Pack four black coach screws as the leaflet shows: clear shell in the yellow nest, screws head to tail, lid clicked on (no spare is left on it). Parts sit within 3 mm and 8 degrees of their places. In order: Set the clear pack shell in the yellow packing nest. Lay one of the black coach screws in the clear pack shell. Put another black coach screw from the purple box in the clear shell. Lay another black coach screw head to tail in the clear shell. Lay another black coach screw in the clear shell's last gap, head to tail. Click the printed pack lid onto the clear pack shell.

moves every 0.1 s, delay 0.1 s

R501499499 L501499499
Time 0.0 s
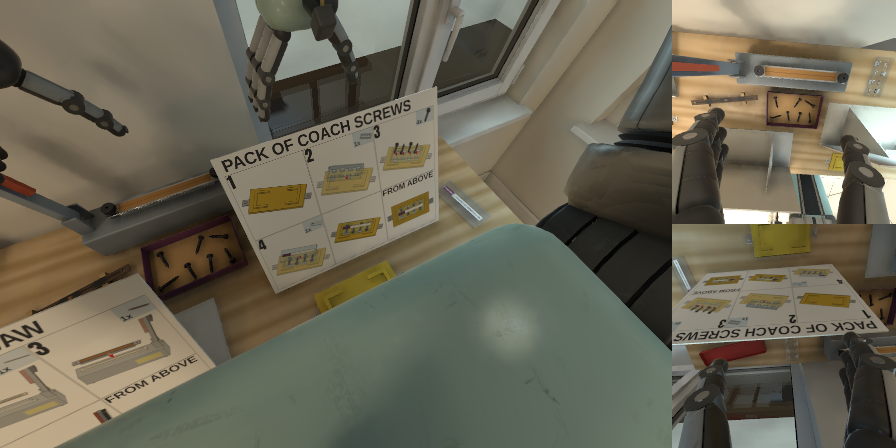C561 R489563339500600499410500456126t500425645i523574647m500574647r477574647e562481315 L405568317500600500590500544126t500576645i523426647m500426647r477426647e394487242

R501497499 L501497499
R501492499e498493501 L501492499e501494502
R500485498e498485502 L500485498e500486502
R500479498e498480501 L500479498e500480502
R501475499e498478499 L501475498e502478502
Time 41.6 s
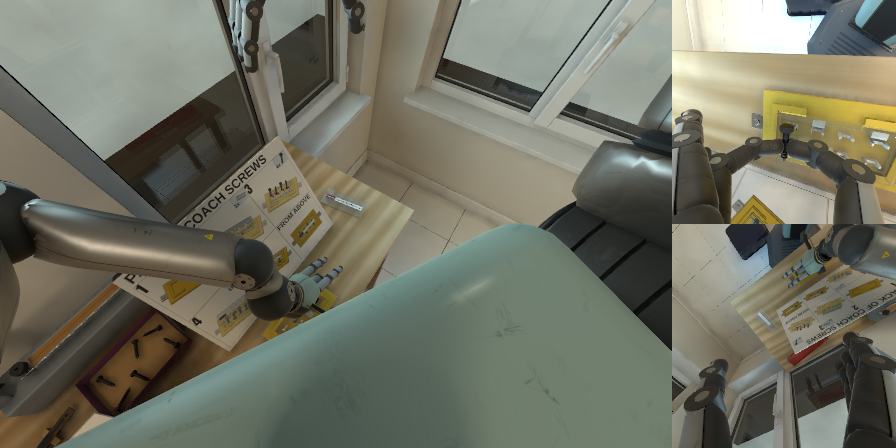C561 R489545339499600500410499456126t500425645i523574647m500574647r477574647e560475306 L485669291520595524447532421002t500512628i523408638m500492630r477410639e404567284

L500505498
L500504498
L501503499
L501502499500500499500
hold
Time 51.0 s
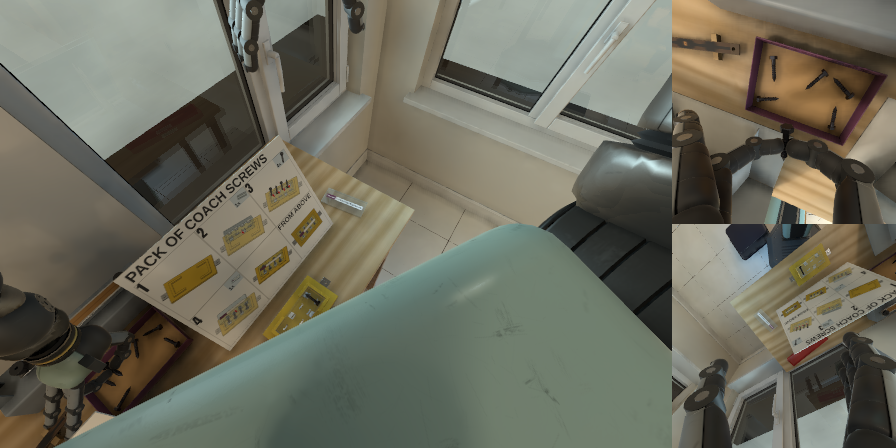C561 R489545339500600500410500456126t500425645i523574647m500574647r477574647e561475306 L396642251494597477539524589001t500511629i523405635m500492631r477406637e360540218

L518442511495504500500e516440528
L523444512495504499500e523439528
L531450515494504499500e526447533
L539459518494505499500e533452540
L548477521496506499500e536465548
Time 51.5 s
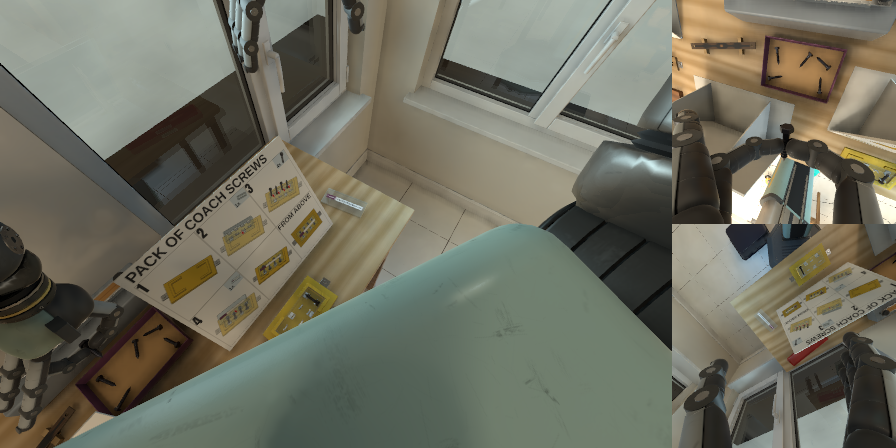C561 R489545339500600500410500456126t500425645i523574647m500574647r477574647e560475306 L410614259492595469546531583001t500511629i523405635m500492631r477406637e372510234

L555494523497506499500e537482557
L556513519498505499500e534502561
L554527515500505500500e533514561
L550536510502503500500e530530557
L547541506503502500500
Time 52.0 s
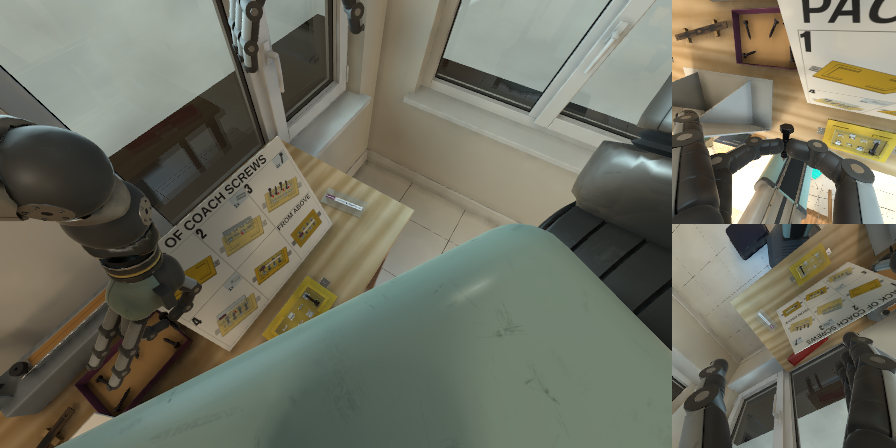C561 R489545339499600500410499456126t500425645i523574647m500574647r477574647e560475305 L438622268488594468554533578001t500511629i523405635m500492631r477406637e391511266

L544544505503501500500
L543546503503500500500
L542548502504500500500
L539548501504500501500
L537550501504500501500
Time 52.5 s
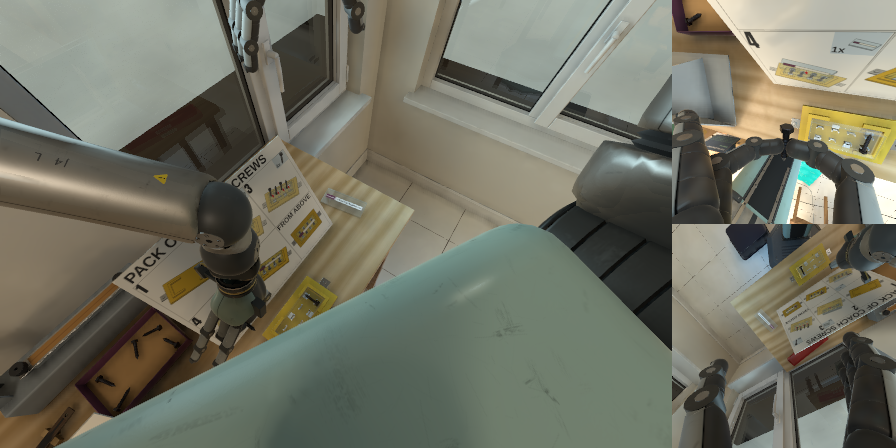C561 R489545339499600500410499456126t500425645i523574647m500574647r477574647e560475305 L461647271486595473554530579001t500511629i523405635m500492631r477406637e412534289

L534550501504500500500e540541519
L524541500503500500500
L513529499
L506516499502500500500
hold
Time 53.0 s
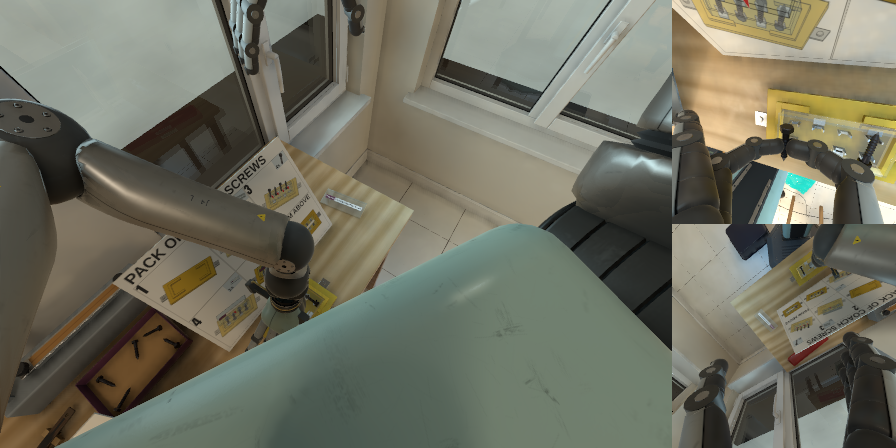C561 R489545339499600500410499456126t500425645i523574647m500574647r477574647e560475306 L472668271485596476553528580001t500511629i523405635m500492631r477406637e427551294

hold
hold
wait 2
L500500498
L499500498
hold
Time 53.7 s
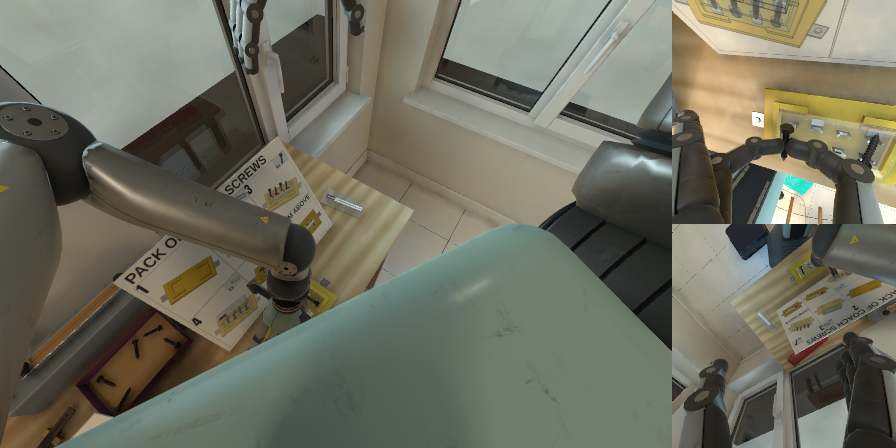C561 R489545339499600500410499456126t500425645i523574647m500574647r477574647e560475306 L472668271485596477553527580001t500511629i523405635m500492631r477406637e427551294

hold
hold
L501504499499500500500e497508499
L501508499498500500500e498515499
L501508500498500500500e498513499
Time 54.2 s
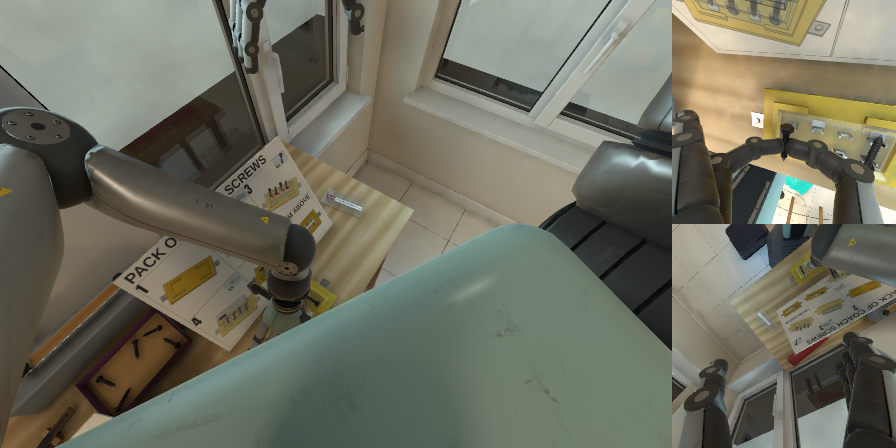C561 R489545339499600500410499456126t500425645i523574647m500574647r477574647e560475306 L472669271485596475553529580001t500511629i523405635m500492631r477406637e427554294

L500506500e498510499
L499505500e498508499
L499504499500500500500e499506499
L500503499e499505499
L500502499e501502500
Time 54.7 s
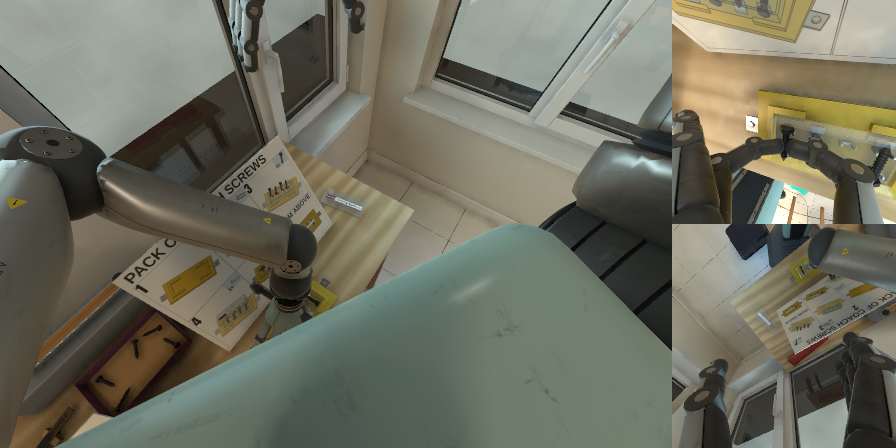C561 R489545339499600500410499456126t500425645i523574647m500574647r477574647e560475306 L472672272485595474553530579001t500511629i523405635m500492631r477406637e426558294

Le500501500
hold
hold
L500500499500501500500i500500499m500502500r500499499
Lt500499500m500501500
Lt500501500m500499500r500499500
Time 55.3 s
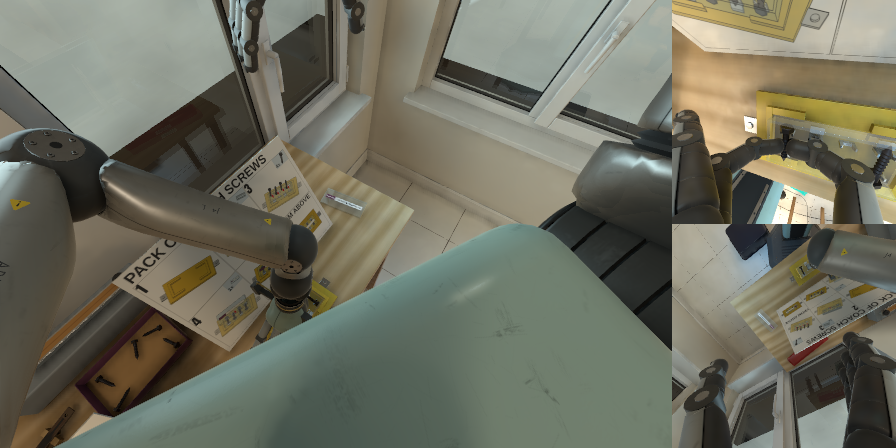C561 R489545339499600500410499456126t500425645i523574647m500574647r477574647e560475306 L472673272484595474554530579001t500511629i523406636m500492631r477407637e427558294

Li500498498
L499499498t500502500m500498500r500498499
L499498498t500502500m500498500
L500496499t500504500i500494496m500495500r500497498
L500493499i500495497r500496497
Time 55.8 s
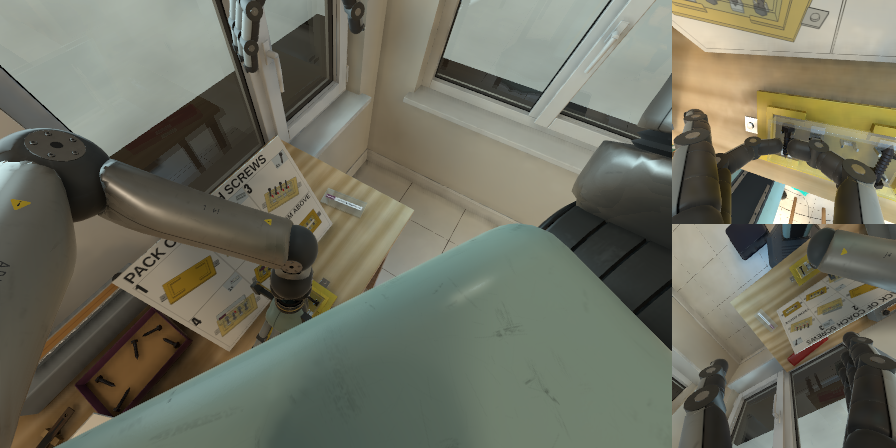C561 R489545339499600500410499456126t500425645i523574647m500574647r477574647e560475305 L472672271484595474554530579006t500514629i523409639m500490631r477406637e426558294

L500486499t500502500i500490492m500496500
L498478499500499500500r500495496
L489463498500498499500i500493494r500496496
L479449498500497499500i500496496r500496496
L471446498500496499500r500496497
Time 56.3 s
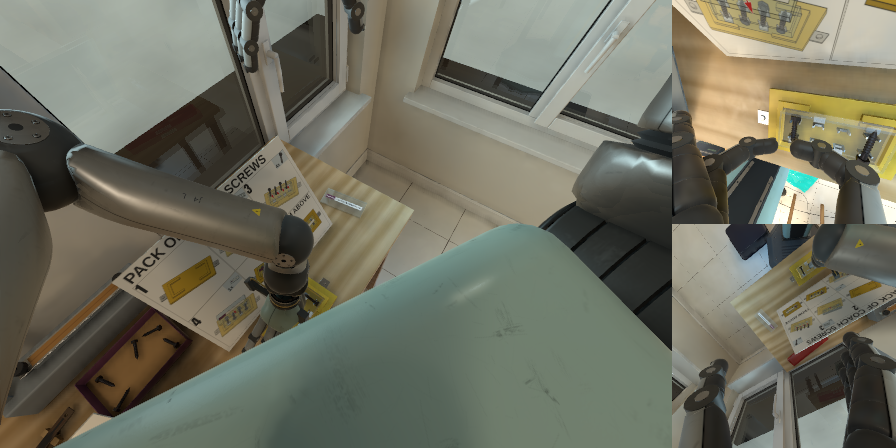C561 R489545339499600500410499456126t500425645i523574647m500574647r477574647e560475305 L469658271486596474553529580012t500516629i523399631m500486631r477401633e417545291

L467448497499496499500r500497498
L463449497499495499500i500499499r500496496e454456469
L462452497499495499500e455459463
L458453495499495499500r500497498e458457455
L456457493499496499500r500498498e464454449
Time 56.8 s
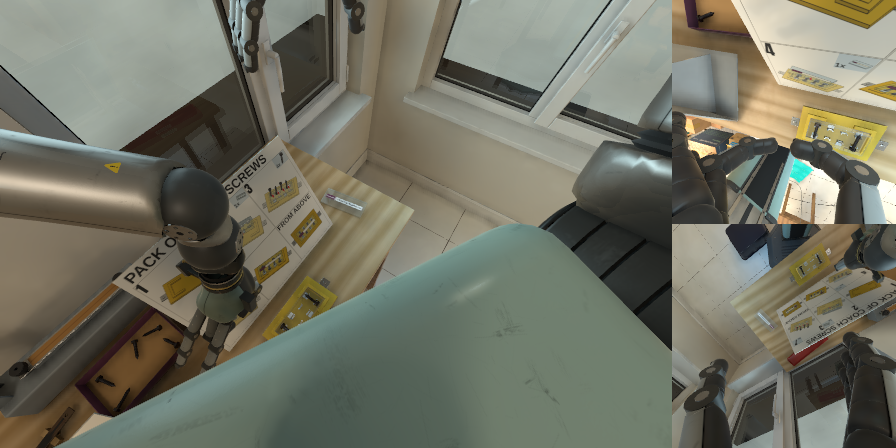C561 R489545339499600500410499456126t500425645i523574647m500574647r477574647e560475305 L447628271491596473545528585012t500516629i523398629m500486631r477401632e393522273

L452461491500495500500r500496496e465461443
L450466488500495501500r500498498e466476442
L447473485500495501500e471483441
L444481483500495502500e479483442
L443492481501494504500e481494448
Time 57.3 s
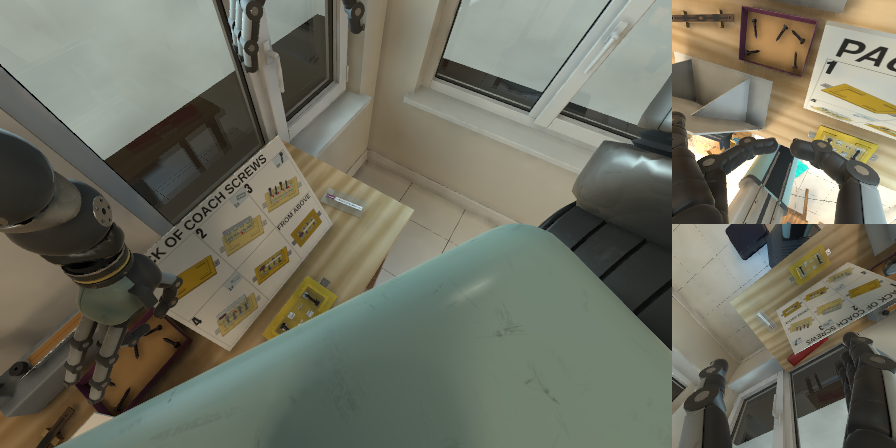C561 R489545339499600500410499456126t500425645i523574647m500574647r477574647e560475306 L422612265493596473538527588012t500516629i523398629m500486631r477397629e376507240

L445503480501494505500e480509456
L450519480502495506500e482520468
L455532481502495507500
L461543482502495508500
L468550484503496508500
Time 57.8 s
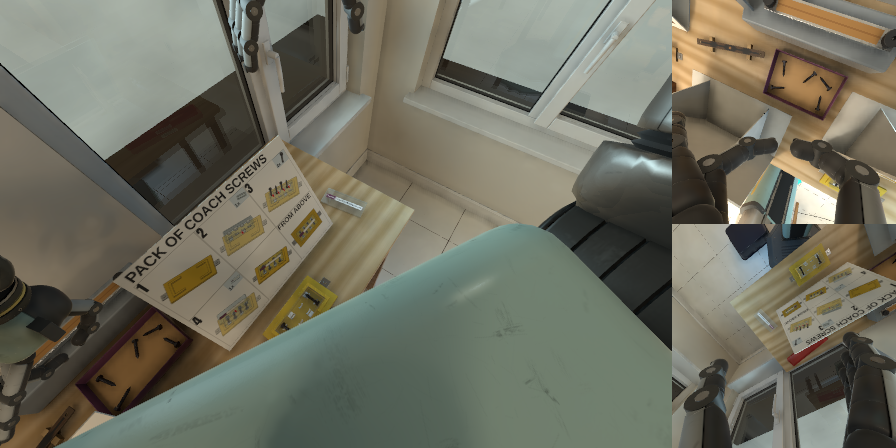C561 R489545339499600500410499456126t500425645i523574647m500574647r477574647e560475306 L394621255488596475526527593012t500516629i523398629m500486631r477397629e365518222

L474554486503496508500
L478556487503496507500
L481557488503495507500e491543502
L483557489504494508500e492550499
L488546492504495507500e495544497
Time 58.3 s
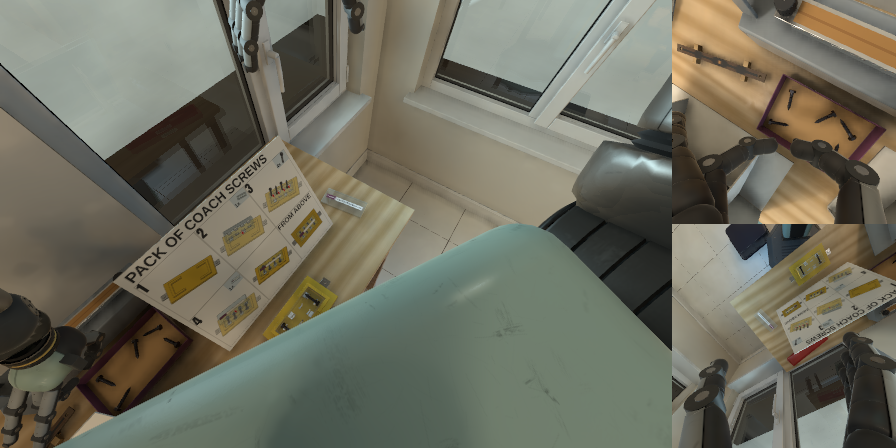C561 R489545339499600500410499456126t500425645i523574647m500574647r477574647e561475306 L381652248478595478514526596012t500516629i523398629m500486631r477397629e360540221

L493535494503496505500e497535497
L498518497e498518500
Le500507501
L502499500500500501500
hold
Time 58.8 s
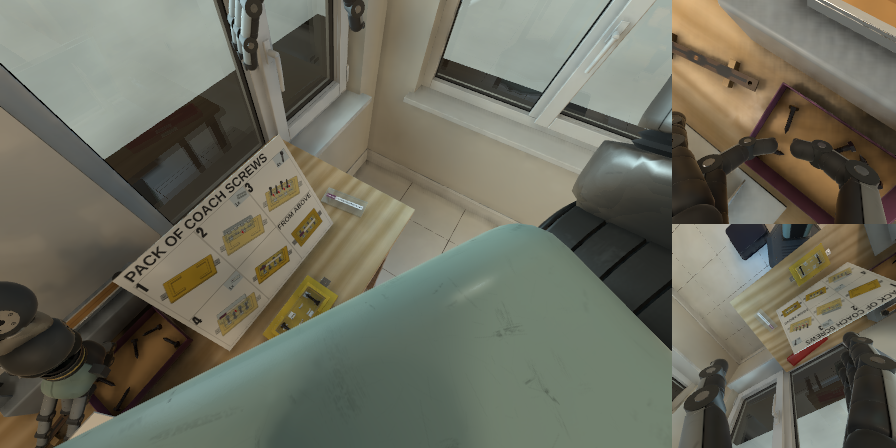C561 R490544339499600500410499456126t500425645i523574647m500574647r477574647e561475306 L377663246474594479508523597012t500516629i523398629m500486631r477397629e359548220

hold
hold
hold
hold
L502499500
hold
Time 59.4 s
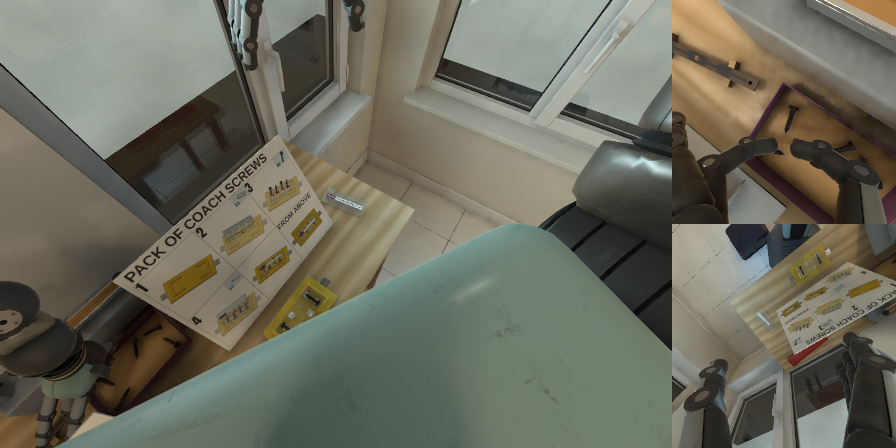C561 R489544339500600500410500456126t500425645i523574647m500574647r477574647e560475306 L378664246473594479508524597012t500516629i523398629m500486631r477397629e359548220

hold
hold
L495507499500496500500
L489514499501493500500e500511493
L490516499501494500500e501515494
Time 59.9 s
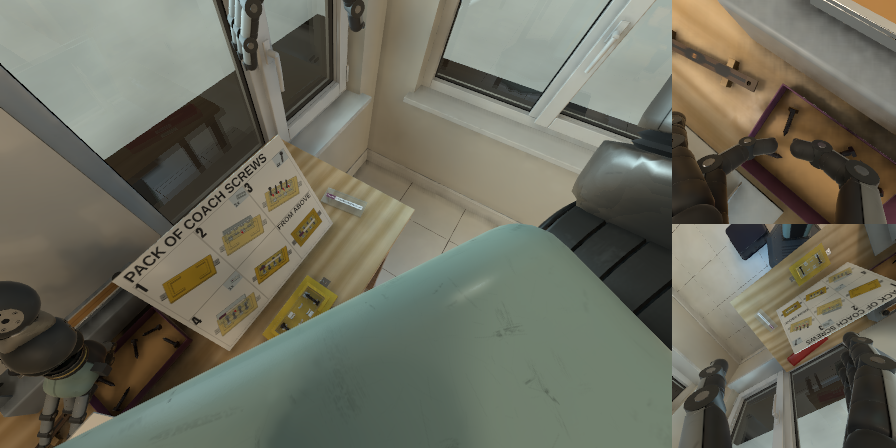C561 R489544339499600500410499456126t500425645i523574647m500574647r477574647e560475306 L375667246475594478503523597012t500516629i523398629m500486631r477397629e359551219

L494515499500496500500e500512499
L498514499500498500500
L500514500
L501511500e502512502
L502508500e501511499
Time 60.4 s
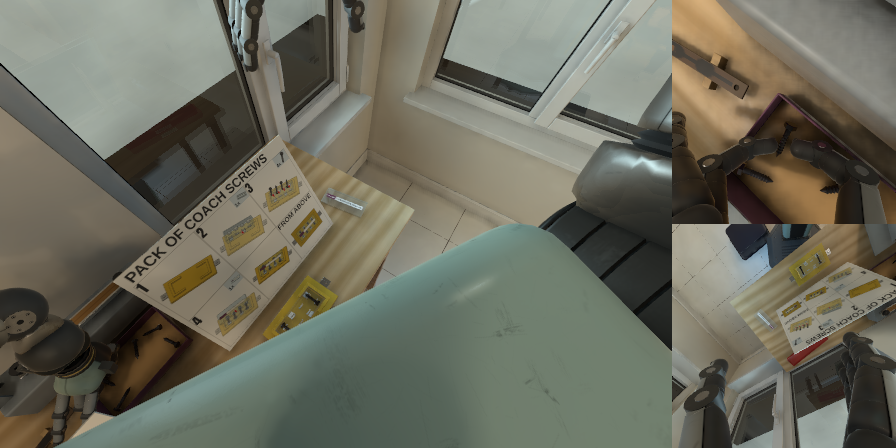C561 R489545339499600500410499456126t500425645i523574647m500574647r477574647e561475306 L373676245475594477499524597012t500516629i523398629m500486631r477397629e360557219

L501504499
hold
hold
Lt500502502
hold
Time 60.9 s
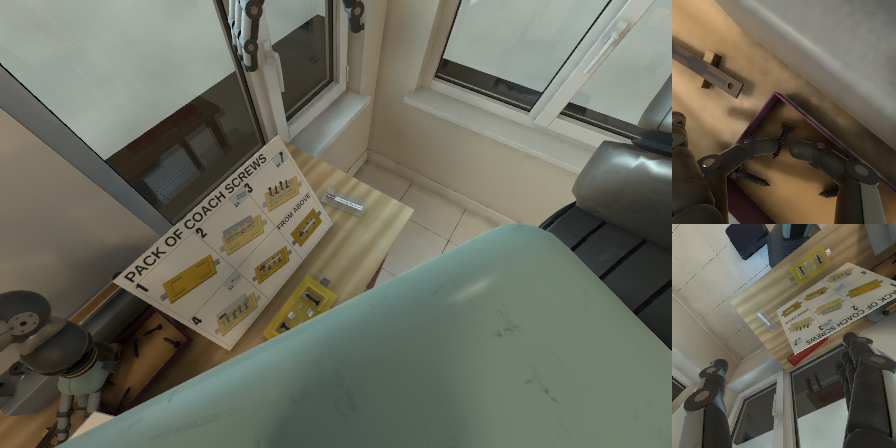C561 R489545339499600500410499456126t500425645i523574647m500574647r477574647e560475306 L373676246475594478499522597010t500514628i523398629m500486631r477397629e359558218

Lt500500502m500502500
L501500498t500496501m500505500
L501499498m500505500
Lt500496501m500505500
Lt500496500m500505499
